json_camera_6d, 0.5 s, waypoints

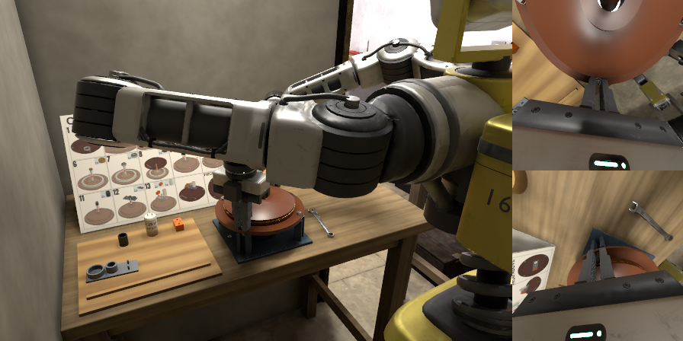R 47 32 995, 1 90 43, 88 20 -44, 9. L -30 115 824, 1 91 42, 88 20 -44, 9. Base. Camera 542, -1 -91 -42
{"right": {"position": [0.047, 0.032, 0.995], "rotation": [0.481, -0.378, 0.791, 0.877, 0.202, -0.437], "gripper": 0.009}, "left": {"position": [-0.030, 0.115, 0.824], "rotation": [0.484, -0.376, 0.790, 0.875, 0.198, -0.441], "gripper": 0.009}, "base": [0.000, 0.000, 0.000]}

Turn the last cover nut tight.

{"right": {"position": [0.047, 0.032, 0.995], "rotation": [0.381, -0.398, 0.835, 0.925, 0.160, -0.345], "gripper": 0.013}, "left": {"position": [-0.030, 0.115, 0.823], "rotation": [0.384, -0.396, 0.834, 0.923, 0.155, -0.352], "gripper": 0.013}, "base": [0.000, 0.000, 0.000]}
